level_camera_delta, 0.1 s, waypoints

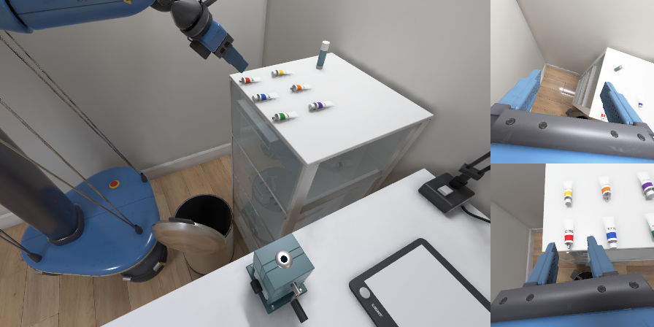R -17 270 580, 57 74 36, 54 -1 -84, 46. L -44 -14 819, 50 79 36, 58 1 -82, 94. Camera 1227, 2 75 66, 100 -3 0

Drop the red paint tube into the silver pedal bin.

R501501504502500499500 L500498500501500499500
